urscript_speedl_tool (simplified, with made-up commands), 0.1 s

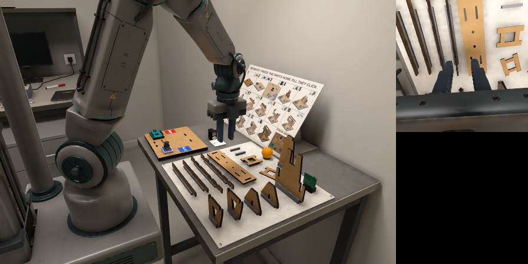R 84 366 735, -1 100 1, 90 0 43, 28. Base. Camera 1370, 0 43 90, 100 1 0

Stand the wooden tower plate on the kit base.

speedl(in_tool([-0.202, 0.125, -0.061, 0.00, 0.00, 0.00]), a=5)
rq_move(191)
set_base([0.000, 0.000, 0.00])
